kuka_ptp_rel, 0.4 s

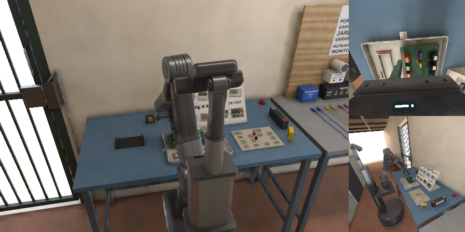R joints -12 28 104 0 47 101, 459 17 888, 0 0 -100, 100 1 0, 27. Torso joints 410. Base. Camera -721 185 1771, 84 -12 -53, -16 -99 -3

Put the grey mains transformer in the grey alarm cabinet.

PTP_REL {A1 -0.35, A2 -0.15, A3 -3.77, A4 0.00, A5 4.05, A6 -4.65}
GRIP(66.7)
